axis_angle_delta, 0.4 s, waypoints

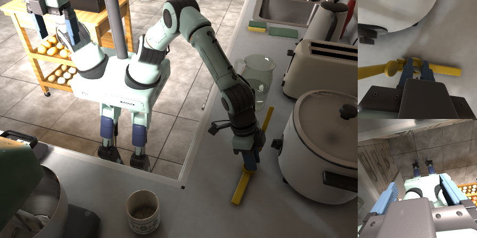R 295 37 1247, 0 0 -100, 0 -100 0, 94. L 341 631 977, 7 37 -93, 98 -18 0, 20. Camera 862 561 1610, -69 -21 -70, -30 95 2

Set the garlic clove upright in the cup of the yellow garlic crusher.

right position: 0.0 0.0 0.0
left position: 0.0 0.1 -1.3; rotation: -0.90 -0.12 0.42 0.1; gripper: 3.0
